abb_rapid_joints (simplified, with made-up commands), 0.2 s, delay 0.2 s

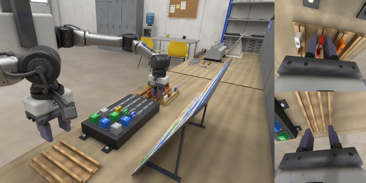R joints 86 38 -81 93 87 -97 55, 564 -197 134, 0 0 -100, 0 -100 0, 40. L joints 83 50 -92 84 87 -82 -56, 587 351 38, 0 0 -100, -100 -1 0, 22. Torso joints 280. Base. Camera 928 -386 409, -49 77 -41, 84 55 3
T_ROB_R: MoveAbsJ [85.9,38.5,-81.0,93.5,87.5,-96.6,54.6], v10, fine, tool0;
T_ROB_R: g_MoveTo 39.7;
T_ROB_L: MoveAbsJ [83.3,50.4,-92.2,83.6,86.6,-82.2,-56.2], v10, fine, tool0;
T_ROB_L: g_MoveTo 21.7;
Set_torso [280.1];
Set_base [0.0,0.0,0.0];

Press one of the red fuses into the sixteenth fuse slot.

T_ROB_L: MoveAbsJ [83.3,50.4,-92.2,83.5,86.5,-82.2,-56.2], v10, fine, tool0;
T_ROB_L: g_MoveTo 1.5;
Set_base [-0.1,0.0,0.0];
